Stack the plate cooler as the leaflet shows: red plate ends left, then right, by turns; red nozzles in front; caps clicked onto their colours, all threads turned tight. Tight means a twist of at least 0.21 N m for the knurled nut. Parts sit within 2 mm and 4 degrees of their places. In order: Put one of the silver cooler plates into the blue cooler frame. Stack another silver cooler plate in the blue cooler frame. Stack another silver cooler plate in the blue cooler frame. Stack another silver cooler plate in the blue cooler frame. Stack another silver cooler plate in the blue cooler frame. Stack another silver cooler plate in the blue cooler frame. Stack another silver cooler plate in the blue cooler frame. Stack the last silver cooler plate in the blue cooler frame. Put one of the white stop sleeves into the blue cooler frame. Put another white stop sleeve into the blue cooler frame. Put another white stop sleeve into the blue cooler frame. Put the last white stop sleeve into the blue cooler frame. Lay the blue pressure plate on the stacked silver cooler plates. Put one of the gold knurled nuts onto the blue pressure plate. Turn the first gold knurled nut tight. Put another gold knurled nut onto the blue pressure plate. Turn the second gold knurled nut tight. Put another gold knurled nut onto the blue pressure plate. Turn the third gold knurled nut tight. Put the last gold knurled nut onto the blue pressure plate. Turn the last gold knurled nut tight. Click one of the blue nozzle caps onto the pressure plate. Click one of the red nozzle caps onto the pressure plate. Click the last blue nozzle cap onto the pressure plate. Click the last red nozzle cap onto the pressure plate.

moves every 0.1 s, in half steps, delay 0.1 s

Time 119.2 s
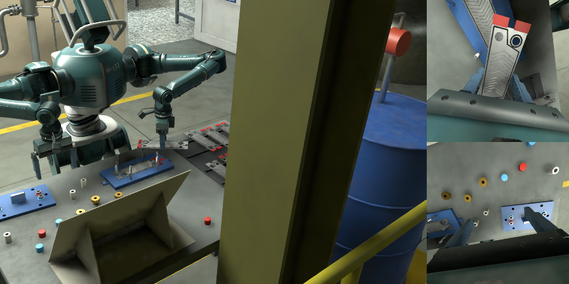C531 R384720564500600500422500437110e308661571 L458735640501600500483500599057e512663690

L402502449499424502500
L421504461499440502500
L446510474500458500500
L470516486498476499500
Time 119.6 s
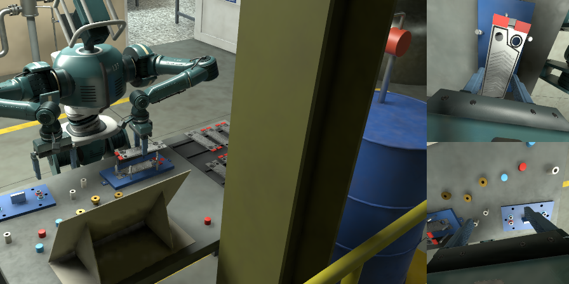C531 R384720564500600500422500437110e308661571 L441736631500600501441500581057e503663669

L489518494
L498514499499498502500
hold
L500502500
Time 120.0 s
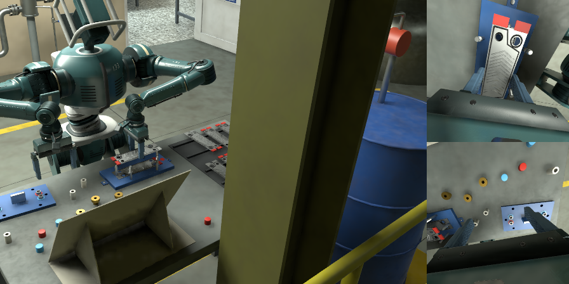C531 R384720564500600500422500437110e308661571 L440739630500600500438500578057e502664667

hold
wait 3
L500504500
L500508500
L502514501
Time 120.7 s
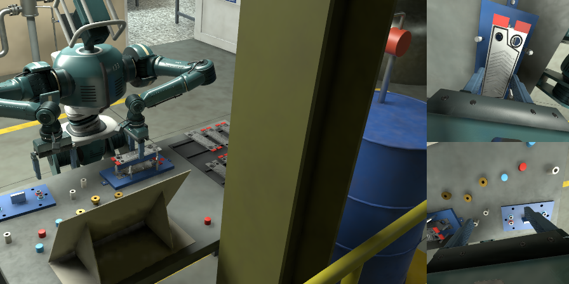C531 R384720564500600500422500437110e308661571 L439740630500600500438500578057e502665667

L502518501
L500520500
L500518500
L501522498
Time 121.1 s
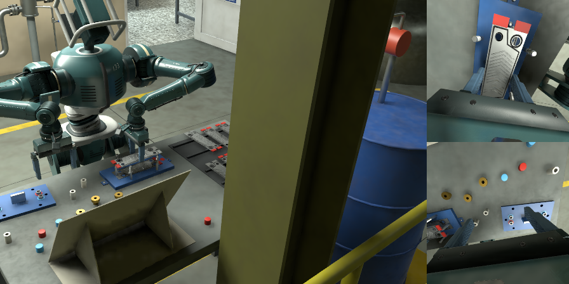C531 R384720564500600500422500437110e308661571 L440744630500600500438500578057e502667666

L500528500
L500536500
L502538501
L500530500
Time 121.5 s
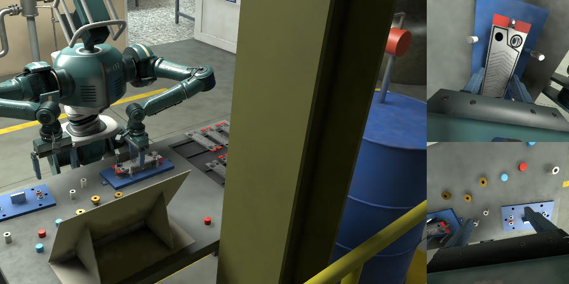C531 R384720564500600500422500437110e308661571 L440751630500600500438500578057e502672665

L500520500
hold
L500502500
hold
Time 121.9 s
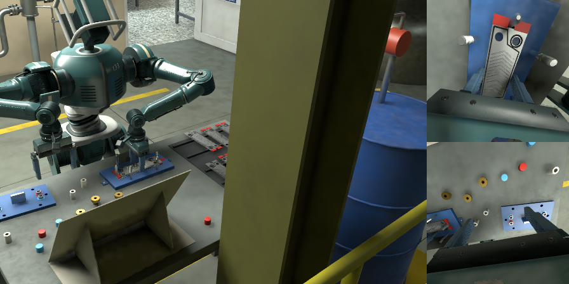C531 R384720564500600500422500437110e308661571 L440755630500600500438500578057e502674665

hold
L500500500500500500510
hold
hold
hold
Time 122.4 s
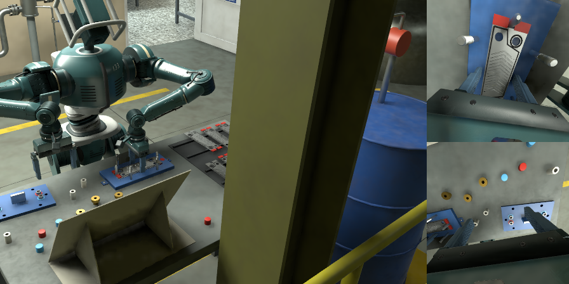C531 R384720564500600500422500437110e308661571 L440755630500600500438500578067e502674665

L500492500
L500476500e499480502
L500452500e501464506
L500424500
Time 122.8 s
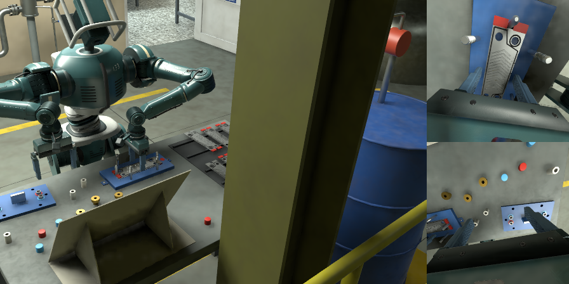C531 R384720564500600500422500437110e308662571 L440749630500600500438500578067e502670665

L511416506502494501500
L527430517502486501500
L553454530500476500500
L580480547501464498500
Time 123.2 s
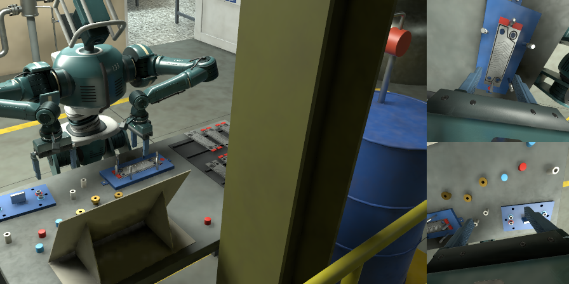C531 R384720564500600500422500437110e308661571 L446734634500600500430500571067e506662676

L600494561501454498517e543498625
L609500566500448500500e535504644
L612500568500446500500
L615500571501446498500
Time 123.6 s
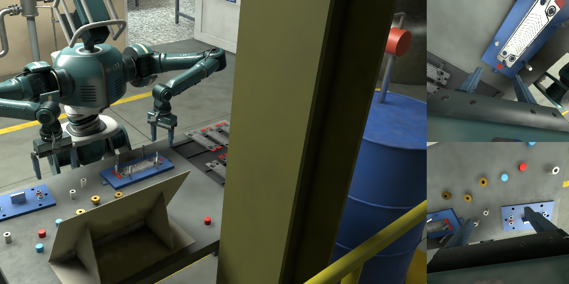C531 R384720564500600500422500437110e308661571 L469733648500600499408500540067e514663707

L613502577503446500500
L608502583503444500500
L602500591501444498500
L594500597501444498500
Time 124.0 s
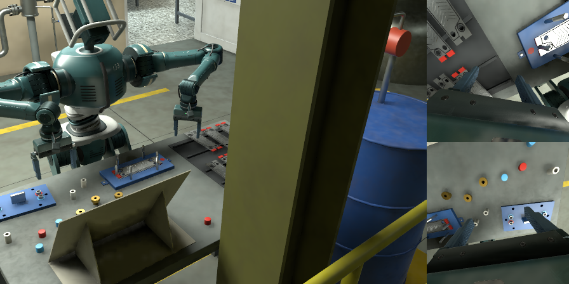C531 R384720564500600500422500437110e308661571 L493733666499600500400499499084e508671739

L589500603501442498500
L589500606501442498500
L586500604503444497500e433540579
L578502597503448500500e443538557
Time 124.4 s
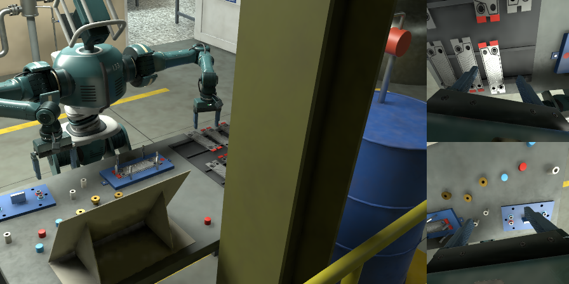C531 R384720564500600500422500437110e308661571 L514733691500600499412499452084e493680762

L563508577503458500500
L545520555501470498500
L529532534501482498500
L513542516
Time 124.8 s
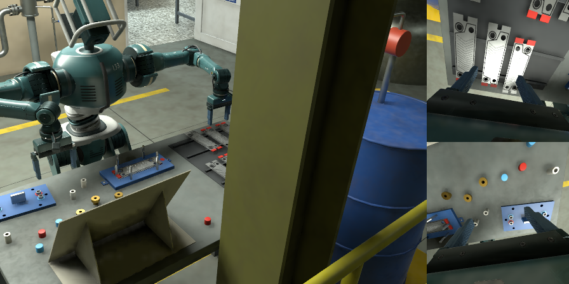C531 R384720564500600500422500437110e308661571 L522738702499600500423499436084e486684768

L505536504
L503522500501500498500
L500508500
hold
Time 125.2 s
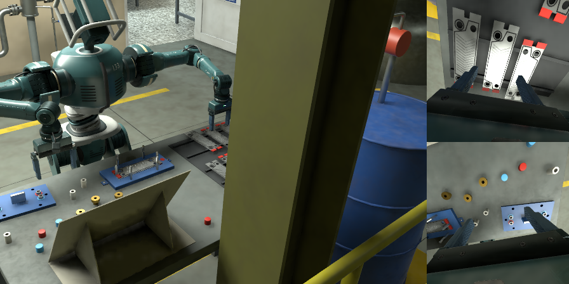C531 R384720564500600500422500437110e308661571 L523743702500600500423500436084e487683768

L500500500
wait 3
L501510498500500500485
L503522500
L503534503
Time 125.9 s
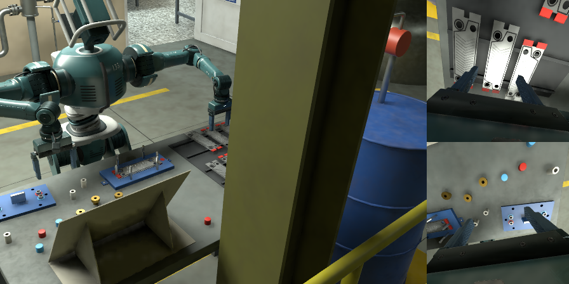C531 R384720564500600500422500437110e308661571 L523745702500600500423500436070e487683767

L503542503e503506497
L503540500e505502497
L501532498e505496497
L500526500e505500494
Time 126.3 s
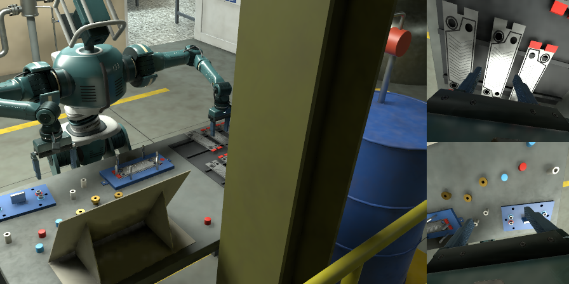C531 R384720564500600500422500437110e308661571 L523753702500600500423500436069e488683766

L500522500e504496498
L500514500e503500497
L499506502e500502500
L501500498
